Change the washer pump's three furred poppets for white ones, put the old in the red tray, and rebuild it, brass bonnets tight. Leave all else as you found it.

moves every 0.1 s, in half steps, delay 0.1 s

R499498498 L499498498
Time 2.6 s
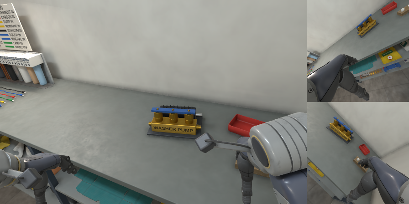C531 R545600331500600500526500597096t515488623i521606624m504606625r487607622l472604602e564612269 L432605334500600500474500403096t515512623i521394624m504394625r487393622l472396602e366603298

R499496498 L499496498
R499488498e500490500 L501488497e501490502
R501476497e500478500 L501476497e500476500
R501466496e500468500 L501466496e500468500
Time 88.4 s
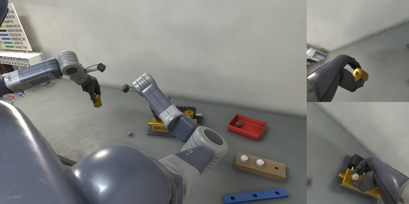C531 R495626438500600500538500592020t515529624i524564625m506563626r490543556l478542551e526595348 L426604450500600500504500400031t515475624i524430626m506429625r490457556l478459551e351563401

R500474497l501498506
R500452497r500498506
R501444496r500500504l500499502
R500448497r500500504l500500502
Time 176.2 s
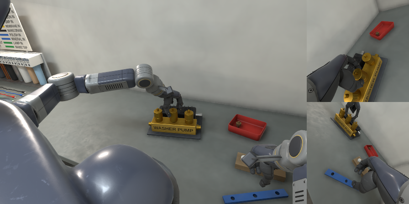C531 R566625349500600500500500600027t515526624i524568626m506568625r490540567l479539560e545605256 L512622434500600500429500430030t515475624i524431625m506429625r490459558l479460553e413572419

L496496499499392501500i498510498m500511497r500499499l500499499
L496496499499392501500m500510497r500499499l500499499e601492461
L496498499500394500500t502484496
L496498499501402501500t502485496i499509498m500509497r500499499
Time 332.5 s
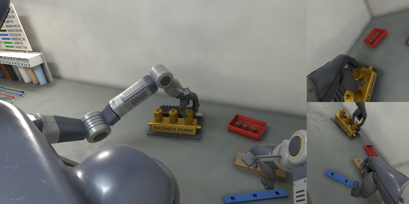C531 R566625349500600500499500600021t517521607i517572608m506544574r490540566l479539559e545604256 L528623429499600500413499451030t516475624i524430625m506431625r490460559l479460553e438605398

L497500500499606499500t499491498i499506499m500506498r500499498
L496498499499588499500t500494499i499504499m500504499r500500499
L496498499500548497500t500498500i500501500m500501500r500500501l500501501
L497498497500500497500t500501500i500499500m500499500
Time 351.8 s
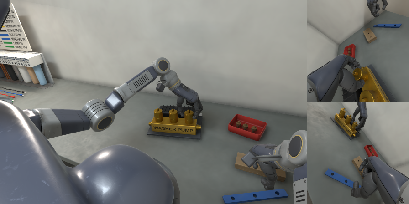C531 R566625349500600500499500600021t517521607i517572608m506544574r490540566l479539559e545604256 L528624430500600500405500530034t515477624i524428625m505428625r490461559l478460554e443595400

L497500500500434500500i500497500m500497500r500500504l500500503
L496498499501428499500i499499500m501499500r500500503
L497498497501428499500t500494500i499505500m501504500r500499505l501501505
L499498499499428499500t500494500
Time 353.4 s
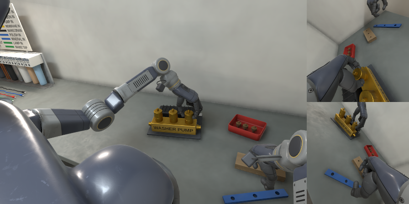C531 R566625349500600500499500600021t517521607i517572608m506544574r490540566l479539559e545604256 L528624429500600500405500530030t516475624i523430625m506430624r491460560l479460554e443595400

Lt499484496i499508498m500506498l500499498
L499498499t499486496i499507498m500505498r499499498
Lt499485496r499499499l500499499
Lt499483495i499508498m500506498l500499499
Lt500479494i499509498m500508498r500498499
Lt500477493i499511497m500509497
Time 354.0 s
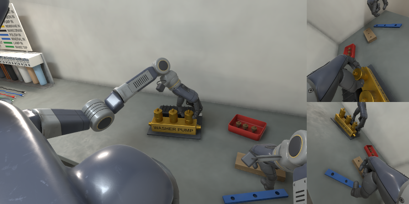C531 R566625349500600500499500600021t517521607i517572608m506544574r490540566l479539559e545604256 L528624429500600500404500529031t515476624i524430625m506430624r490459557l478459551e443595400

Lt500480495i499509498m500508498
Lt500492498i499504499m500503499r500501500
Lt500501500i500499500m500499500
L499498499500470500500t500502500i500498500m500498500
L499498499500430500500t500502500i500497500m500497500
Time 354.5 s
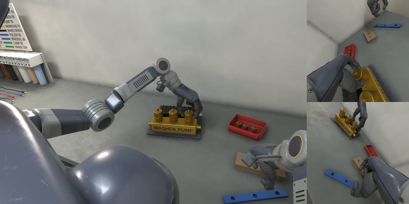C531 R566625349500600500499500600021t517521607i517572608m506544574r490540566l479539559e545604256 L528624429500600500404500529033t516477624i524430625m507429625r490458556l478458551e443595400

L496500499500408500500t500502500i500496500m500497500
L496500499500400500500t500502500e486540483
L497500497500396500500t500502500i500498500r500501502l500501501
L499500499500394500500t500502500m500499500r500503503l500501504
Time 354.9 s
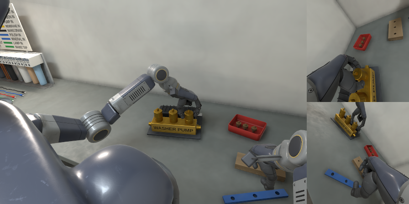C531 R566625349500600500499500600021t517521607i517572608m506544574r490540566l479539559e545604256 L528624429500600500406500467039t515480624i524426625m507426625r490458556l478458551e438606397

L499500499500392500500i500499500r500501506l500501503
L499500499500392500500r500500504l501501505
L497500500500394500500t500492500i500507500m500507500r500499506l501501506
L497500500500400503500t500497500i500501500m500501500
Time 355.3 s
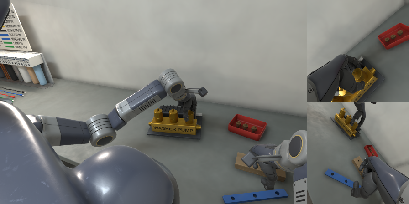C531 R566625349500600500499500600021t517521607i517572608m506544574r490540566l479539559e546604256 L528624429501600500460500408042t515482624i524425625m507425625r490460562l478460555e446605391

L496500499500412503500t501484497i499507499m499506499r500500501l500500501
L494498497500448500500t500501500i500504500m500499500r500500501l500500501
L496498499500484500500t501500500i500499500
L494498500500496500500t503484496i499507498m500508498r500500499l500500499
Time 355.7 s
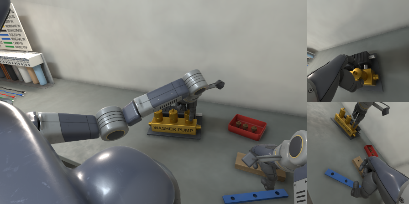C531 R566625349500600500499500600021t517521607i517572608m506544574r490540566l479539559e546604256 L528624429500600500519500402033t514476624i524429625m506428625r490460565l479461559e459594384

L496498499500506500500t504468489i498514496m499515495r500500497l500500497
L497498500500540500500t503474492i498511497m499511496l501500497e471528522
L497498500500570500500t503474492i498512497m500511496r500500497l501499497
L497498500500582500500t503470489i499515496m500513495r500500497
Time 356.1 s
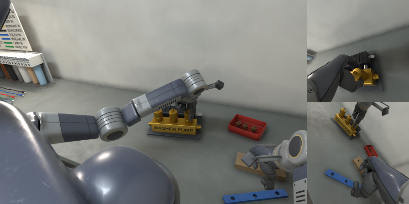C531 R566625349500600500499500600021t517521607i517572608m506544574r490540566l479539559e546604256 L528624429500600500508500400030t515475624i523430625m506430624r490460563l479461557e456597386

L497498500500578500500t501466487i499517495m500514495r500500497l500500498
L500498500501546499500t499463484i498520494m500515494r500500497l500500498
Lt497462483i498520494m501515494l500500498
L501498499499504499500t495462483m501515494r500499497l500499498
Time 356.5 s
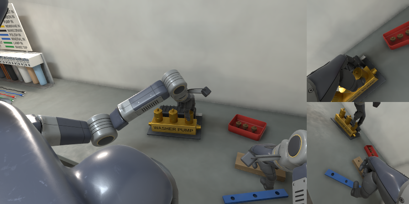C531 R565625349500600500499500600021t517521607i517572608m506544574r490540566l479539559e546604256 L528624430500600500460500409028t522474624i523430625m505432624r490460560l479460554e446605391

Ll500499498
hold
L501498499500508500500t494462483r499499499l500499499
L501498499500530500500
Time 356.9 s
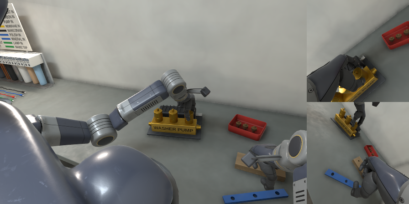C531 R566625349500600500499500600021t517521607i517572608m506544574r490540566l479539559e546604256 L528624429500600500458500409028t521474624i524430625m505432624r490459557l478459552e446605391

L501498499499552499500t493464484i497519494m501515494r499498499
L501498499500562497500
L501498499500558497500t492465485i497518495m501513495
L504498496499536499500
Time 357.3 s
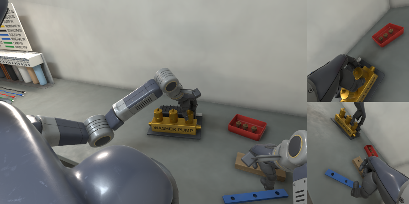C531 R565625349500600500499500600021t517521607i517572608m506544574r490540566l479539559e546604256 L527624430499600500433500426028t521474624i524429625m505433624r490457556l478458551e441608393

L506498494499516499500t488465485m501510495
hold
Lt485465484i499520494
R499502499 Lt492473491i500514497m502507497
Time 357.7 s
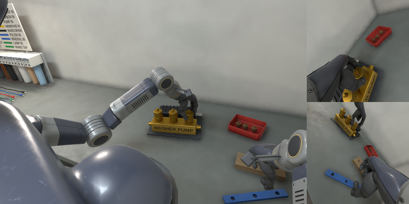C531 R565625349500600500499500600021t517521607i517572608m506544574r490540566l479539559e546604256 L527624430499600500423500436028t523474624i522429625m504434624r490457556l478458551e440608394

R499512499500498500500 Lt496492498i500504499m501502499
R501526499 Lt500501500i500499500m500499500
R503536497500498500500 L504498493500502500500t499502500i499498500m500497500
R501540496500496500500 Lt500503500i500496500m500497500
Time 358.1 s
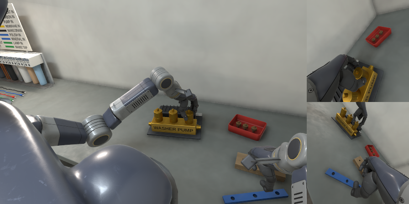C531 R566628349500600500498500600021t517521607i517572608m506544574r490540566l479539559e544606256 L527624430500600500422500437030t524476624i523428625m504433624r490457556l478458551e440608394

R498542496500496500500 Lt500504500i500495500m500496500
R499542499 L497492497499500499500t496510500i501492500m501490500r500501502l500501501
R497540500501496499500e487514499 L496470499t494508500i501496500m502490501r500502506l501503504
R497538500 L493446502500498500500t494504500m502494501r500501504l501502506
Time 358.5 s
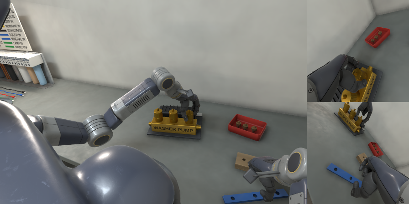C531 R566638348500600500496500600021t517521607i517572608m506544574r490540566l479539559e540611256 L528624429500600500422500437043t523482624i523422625m504427624r490458556l478458552e440608394

R499536499500498500500 L486430503500492500500t496501500e510466518
R497532497500498500500 L469430503500486500500t497500500r500502503l500500504e502472518
R497526500 L438454510500484500500r500502504l500500502e479498516
R497522500 L410478516500484500500t499505500i500495500m501495500
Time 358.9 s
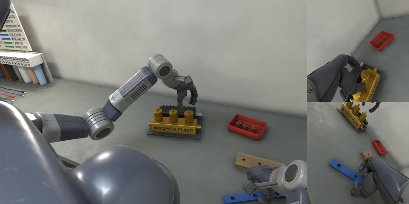C531 R567646348500600500494500600021t517521607i517572608m506544574r490540566l479539559e538614255 L525610430500600500426500433051t516486624i523420625m506420625r490459562l478461558e442602397

R496518499 L399492519500482500500t499510500i500490500m501490500l501500501
R497512500t501505500i501495500 L399494519500482500500r500499501
R499506499 L400496518499484501500r500499501
L400496518499484501500r500499501
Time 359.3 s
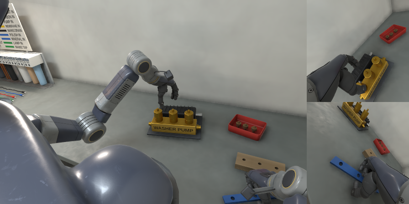C531 R566650348500600501494499600020t517522606i517571607m506544574r490540566l479539559e536615255 L505607434501600501436501423068t515494624i523412625m507412625r490461565l479461559e431608399

Ri500496501 L400496518499484501500
Rt500502500i500496501 L399498519499484501500
Rt500502500i500496500 L400498520499484501500
Rt500503500i500496500 L401496519500484500500e451514502
